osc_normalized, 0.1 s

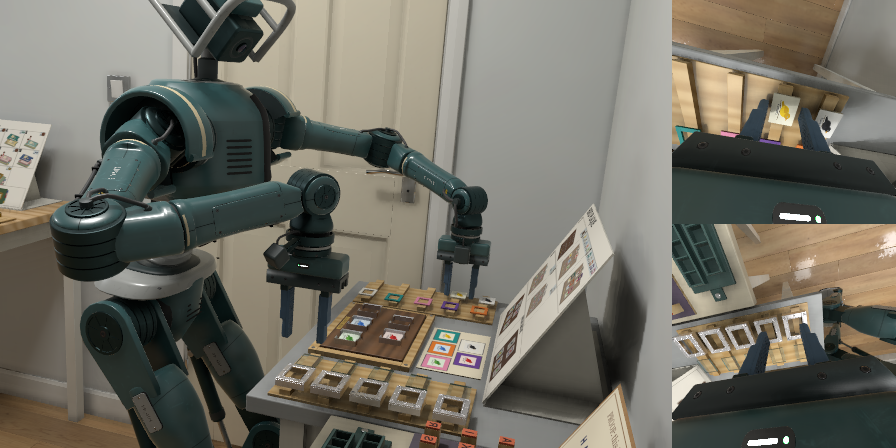R 354 -296 910, 0 -1 -100, -100 -1 0, 43. L 523 270 826, 0 1 -100, 100 -1 0, 43. Base. Camera 648 -1158 1282, -28 93 -22, 95 30 6

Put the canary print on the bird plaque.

[0.000, 0.000, 0.000, 0.000, 0.000, 0.000, 0.22, 0.000, -0.001, 0.003, 0.000, 0.000, 0.000, 0.48, 0.000, 0.000, 0.000]
